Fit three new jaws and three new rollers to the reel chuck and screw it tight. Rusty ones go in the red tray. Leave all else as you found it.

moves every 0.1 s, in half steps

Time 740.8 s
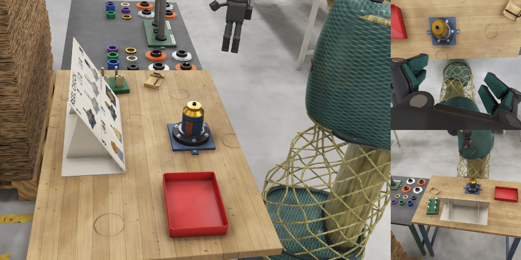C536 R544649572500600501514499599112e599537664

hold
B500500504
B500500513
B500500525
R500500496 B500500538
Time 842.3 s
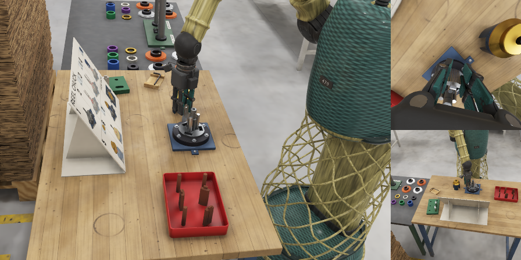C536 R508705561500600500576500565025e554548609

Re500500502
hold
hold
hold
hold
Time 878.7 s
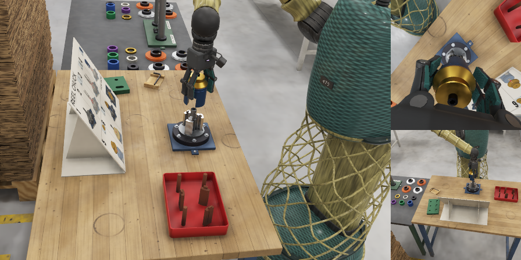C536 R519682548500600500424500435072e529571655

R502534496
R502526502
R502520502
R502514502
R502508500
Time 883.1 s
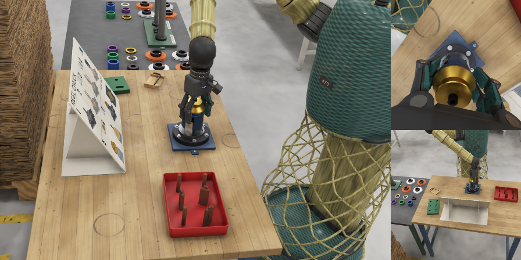C536 R519703547500600500423500436072e523577646

R506492499
R506492501
R504492504
R502490504
R500490504
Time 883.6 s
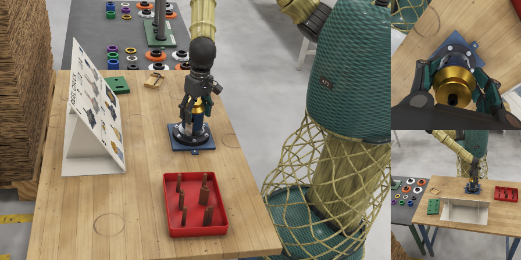C536 R520703547500600500423500436072e523577646

R498492502
R498492498
R502492496
R504490496
R506490497
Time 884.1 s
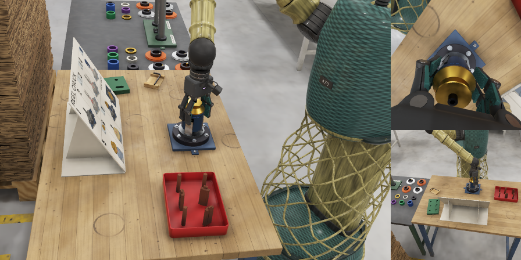C536 R519704547500600500423500436072e523578645

R508490499
R506492501
R502492502
hold
hold
R502496500
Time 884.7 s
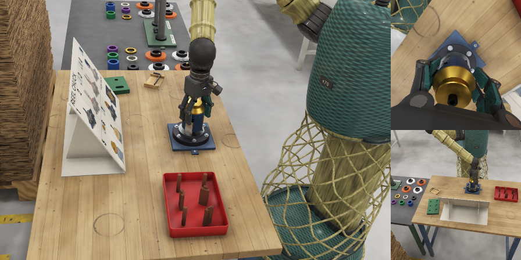C536 R520704547500600501423501436072e523578646

R502502500
R502506500
R502510500
R502514500
R502516500
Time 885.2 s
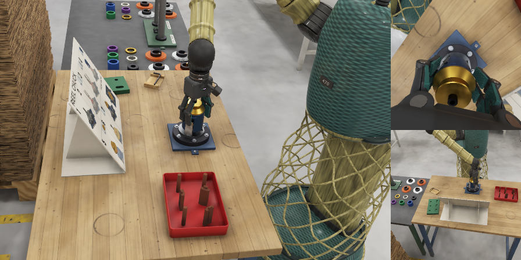C536 R520705548502600502423503436072e522578644

R502516500
R502524500495502505517
hold
hold
hold
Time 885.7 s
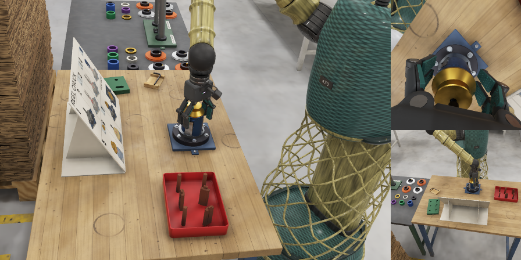C536 R520708547500600500423501437089e522579643

hold
hold
hold
hold
R500480500
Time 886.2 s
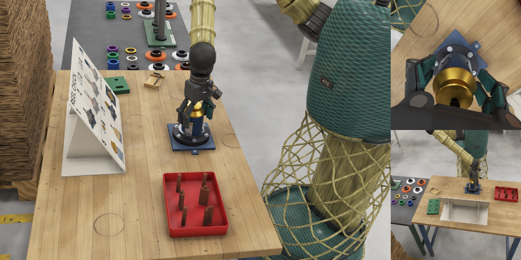C536 R520708548500600500423500437089e522579644

R500458500e509488521
R498436502
R496428504
R495440507
R493462507500500500500
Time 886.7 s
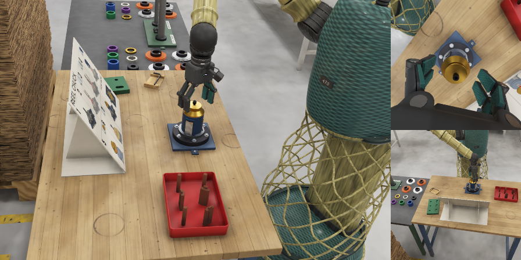C536 R519692549500600500422500437089e527573651

R495482505
R498494502
hold
R502500498500500500460
R500500500500500500460
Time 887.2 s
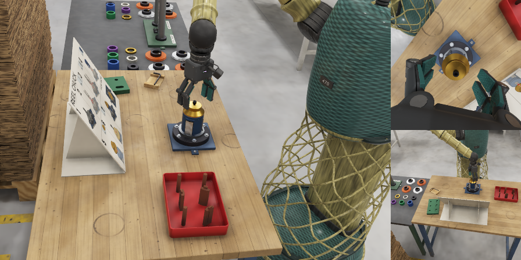C536 R518690549500600500423500437089e527572653

R500500500500500500460
R500498500500500500460
R502498500500500500463
hold
hold
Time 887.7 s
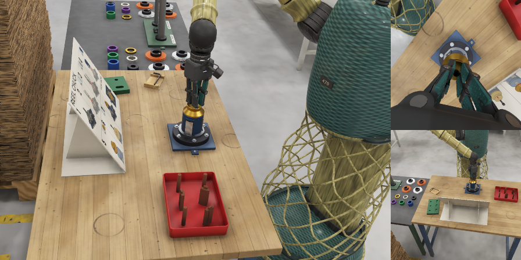C536 R518690549500600500423500437015e527572653

R500500498
hold
R498500496e496508502
R497500492
R508500481
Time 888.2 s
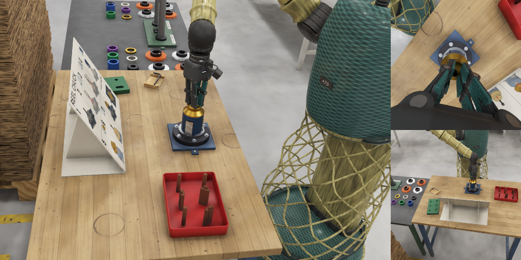C536 R518690549500600500422500437016e527573653

R523500471
R525500477
R518500498
R497500523
R480500537
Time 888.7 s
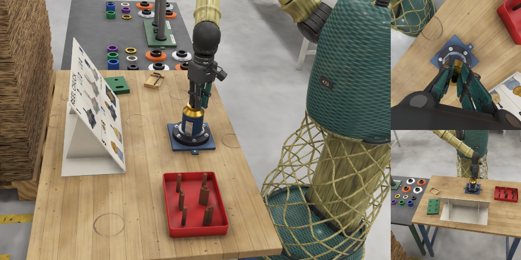C536 R520691547500600499423499436016e528572650

R473500543e497512545
R472500539e496512539
R477498523e496508521
R486498502
R506498479
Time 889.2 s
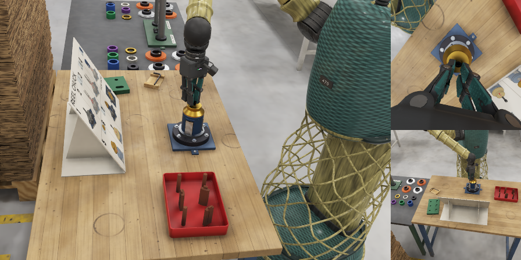C536 R515691553500600499423500437016e527574657

R522500463
R529500456
R530500460
R525500477e500498484
R516500500
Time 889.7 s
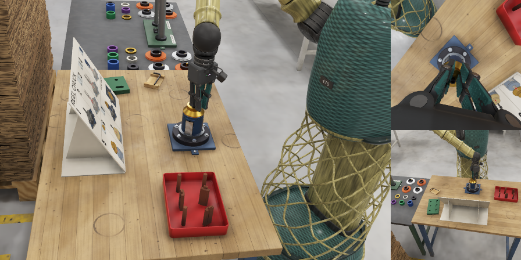C536 R522691545500600500423500437015e527572648

R497500523
R480500537
R473500541
R472500539
R477500523
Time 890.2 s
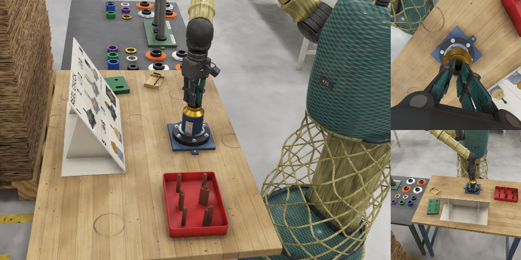C536 R516691553500600499423499437015e527573656

R486500502e494508501
R506498479e496502480
R522500465e500492464
R529500456e501490458
R529500458
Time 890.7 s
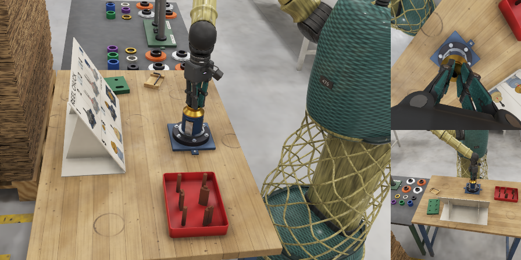C536 R519691547500600500423500437016e527573651

R525500477
R516500500
R499500522
R480500537
R473500543
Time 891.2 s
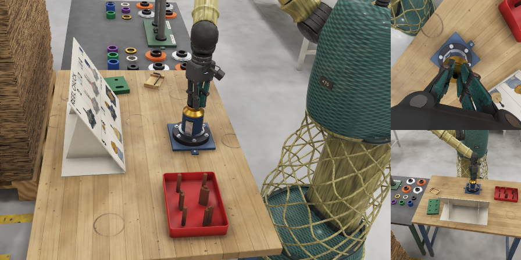C536 R519691549500600499423499436016e527572652

R473498541e497512541
R476498521e495512523
R486498502
R504498479
R520500467
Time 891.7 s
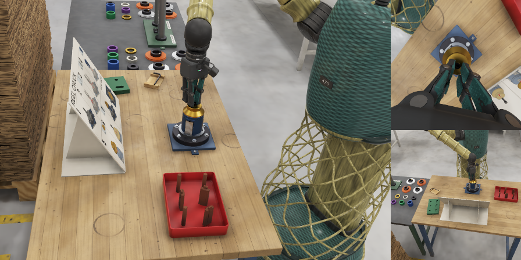C536 R516691551500600500423500437016e527574656

R517500472
hold
hold
hold
R514500480
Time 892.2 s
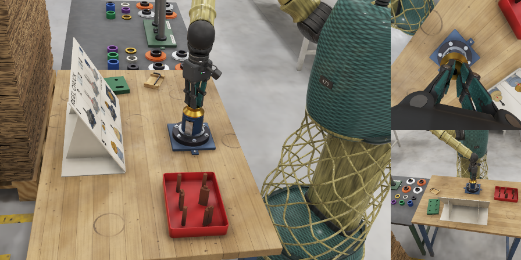C536 R517691549500600500422500437015e527573652

R526500467
R527500473
R516498496e500500504
R496498521e497506527
R478500537e496510539
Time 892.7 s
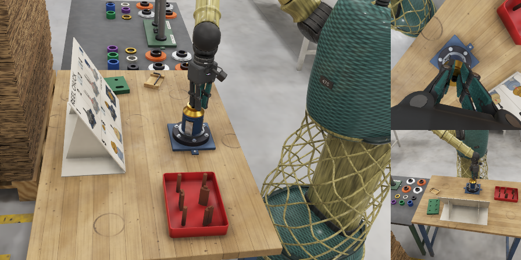C536 R520691547500600499423499436015e527572650

R473502541e499510542
R472504539e500510536
R474502521e498508518
R481502506
R502500482
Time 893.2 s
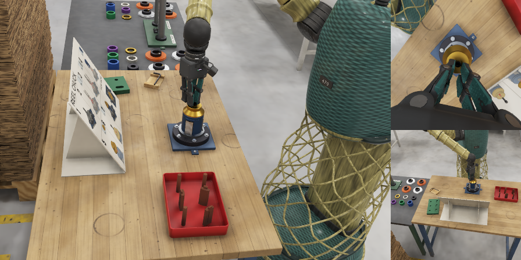C536 R515691553501600499423500437016e526575657

R522500463
R531498454
R531500456
R529500472e500498480
R519500492
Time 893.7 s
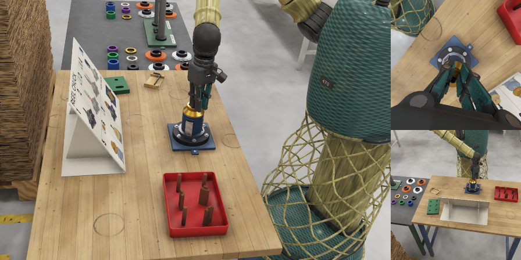C536 R522691545500600500423500437015e527572648

R498500518
R478500537
R471500544
R471500542
R473500525
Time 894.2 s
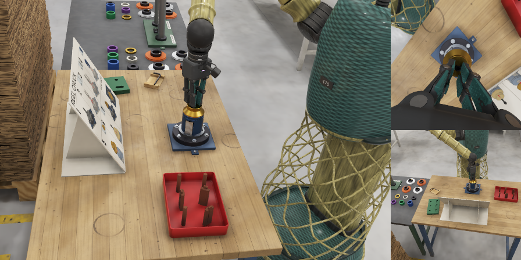C536 R516691552500600499423499437015e527573656

R482502504
R506500483e496502482
R527500469e499496472
R523502475
R511502491
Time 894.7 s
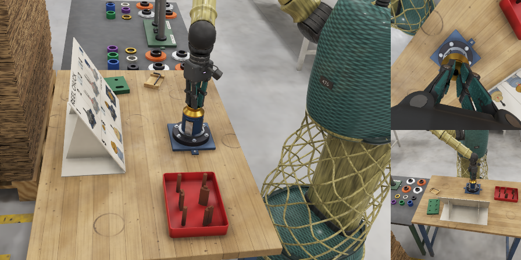C536 R518691549500600500423500437015e527573653

hold
hold
R500502500500500500485
hold
hold
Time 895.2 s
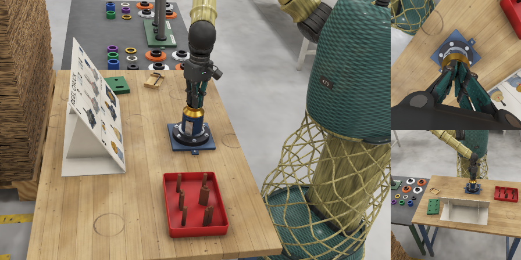C536 R518691549500600500422500437007e527573653

hold
hold
hold
R502500496498544500500
R502500496500590500500e525460473
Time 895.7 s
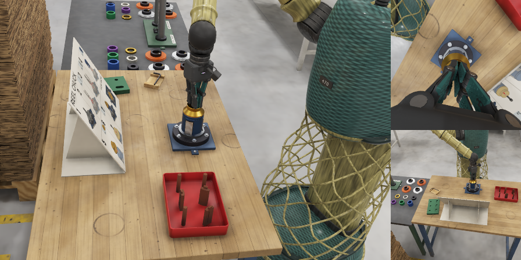C536 R518691549499600500411500455006e528571651

R502500496500608500500
R502500496498606500500
R502500496498582500500e529462470
R500500498500476500500
hold
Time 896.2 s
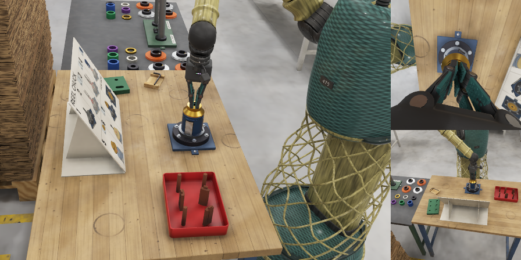C536 R518691549500600501400500495006e533564645

hold
hold
hold
R500500498500500500500
hold
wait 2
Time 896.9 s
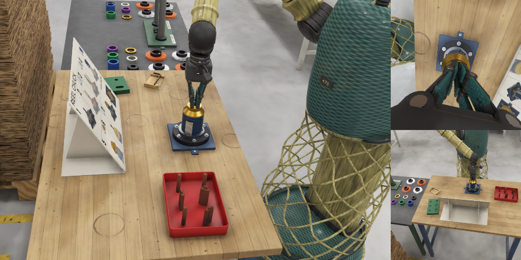C536 R518692549500600501400500492005e532565646

R500500500
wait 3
R500500500500500500540
R500500500500500500540
R500500500500500500540
R502502500500500500531
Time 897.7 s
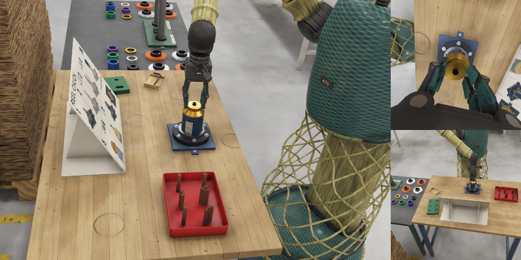C536 R518691549500600501400500492044e532565646

hold
hold
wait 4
R500500498500498500500
hold
R500500500500498500500
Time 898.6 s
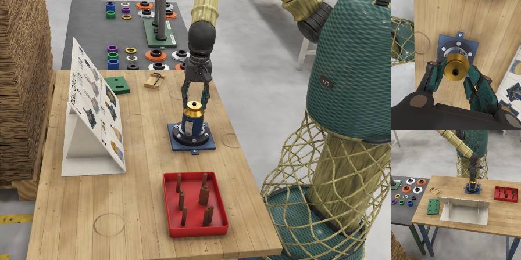C536 R518692549500600501400500491050e532565646

hold
hold
R500478500
R498456504500500502500
R490452535499502506500
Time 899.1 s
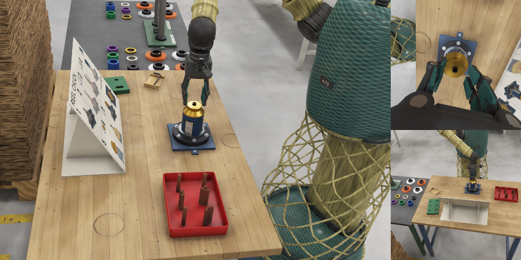C536 R517687550499600501400499491049e534563648

R478466569499506508495e527484575
R467494595499508512500e524492584
R464520605500510516493e523496578
R464530605500510518500e526494569
R464532607502510520496e529492561
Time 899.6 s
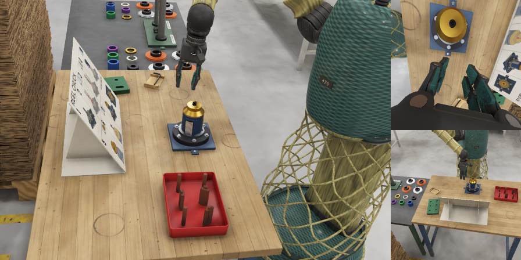C536 R509687574487599499401487498041e541561670

R462532609503512522500e533490555
R462532609503514522496e532492549
R462532609503514522500e527494545
R462532609505512522496e523498544
R462532609505512522500e520506546
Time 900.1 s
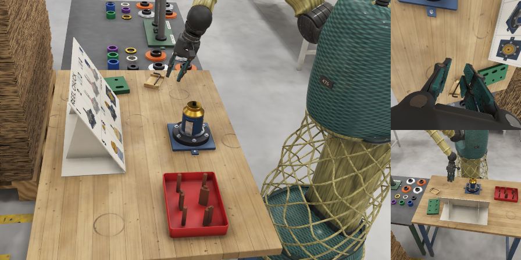C536 R499696604468595503406468509029e548560685

R462532609505512522497e516514550
R464532609504512520500e515522557
R464536607504510518500e511532559
R469548592506508515500e496544553
R476560571505508511500e481554543
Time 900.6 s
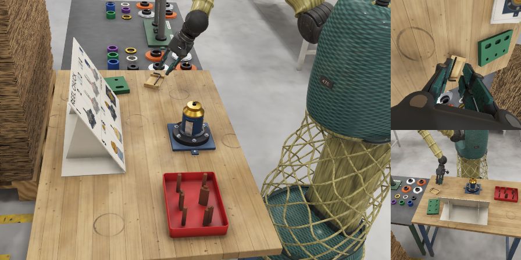C536 R489706632454588509413453517026e551568701

R487556540503506508500
R494544515
R500522502
hold
hold
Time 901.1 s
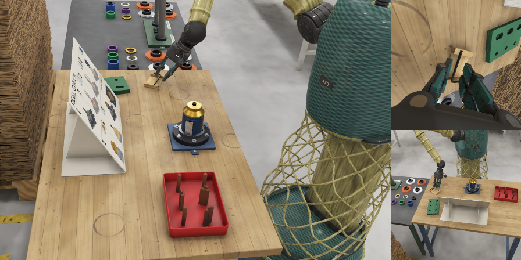C536 R488716637451587511415450518026e547576705

hold
hold
R488518501500500500489
R480534502
R480536504
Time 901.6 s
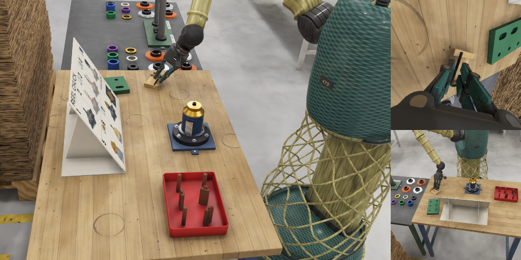C536 R485721638451587511415450518015e544579704

R484528504
R494512501
R500502498
R500502500500500500485
hold
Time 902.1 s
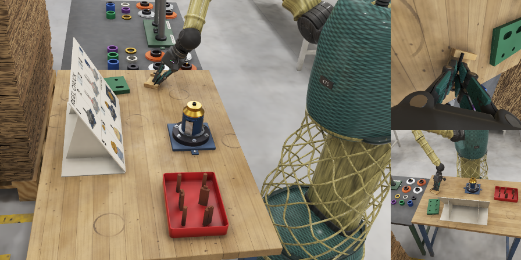C536 R483723638451587511415450518006e542582704

hold
hold
hold
hold
R502484498
R502466496e518474500
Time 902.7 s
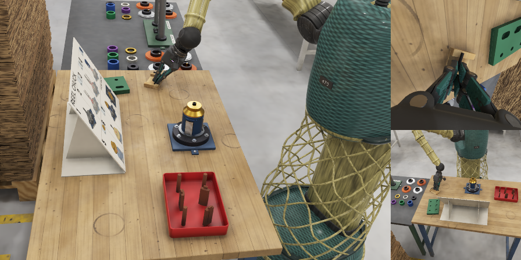C536 R483721638451587511415450518005e542581704

R506444485498496496500e532454494
R513430470495490489500e540434481
R521432441491484479500e536428464
R528442414487478471500e524448463
R529454406486476465500e508492499
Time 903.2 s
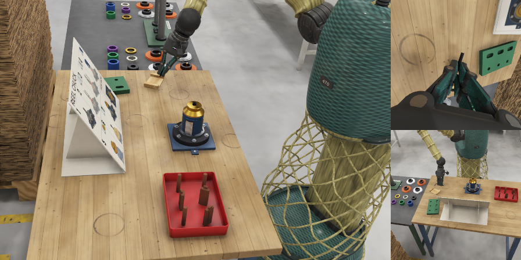C536 R488705624466594498406466509005e551567698

R529460408484474464500e491532529
R531464408483472458500e472560538
R534460399484468452500e455576529
R538458395486468447500e440576503
R538456397487470445500e432562472
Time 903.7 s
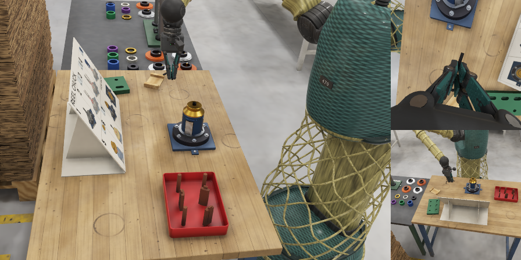C536 R497694597510598483401508485005e542580702

R538456397489470443500e428548440
R540456395493470442500e425536410
R540456393499474442500e426528388
R540454393503476443500e433524373
R540454395506478445500e440524366
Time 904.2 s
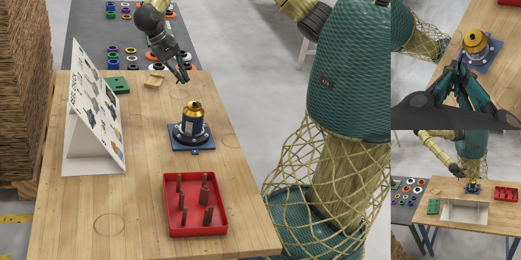C536 R508682570561579491425554463005e524588677

R540454395510480448500e449524361
R540458395513482454500
R540460393513486460500
R535476405512490468500
R526512430510492479500
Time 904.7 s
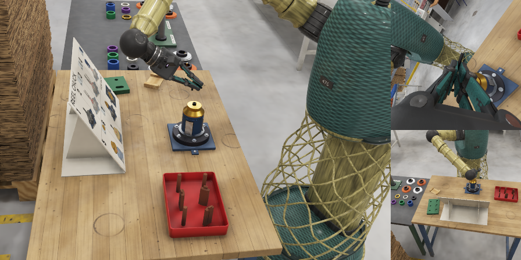C536 R517673543584553509454580462005e514593640

R517536458506496485500
R508538483
R502526496
R502512500
R502502500
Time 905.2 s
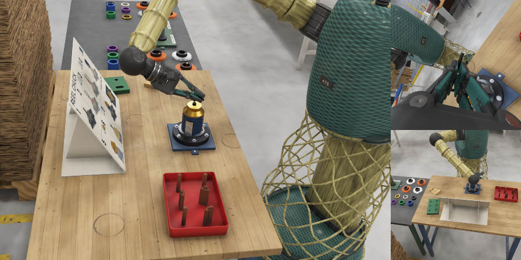C536 R519680539587548511458583464005e512599632

hold
hold
hold
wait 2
R502502500502498498500
R502506500504498498500
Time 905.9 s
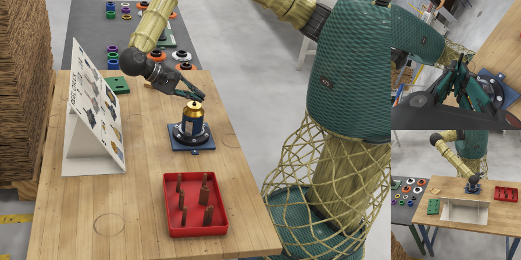C536 R519680539587548512459584464005e512599631

R502508500504498498500
R502508500
R502508500
R500506500
R500504500
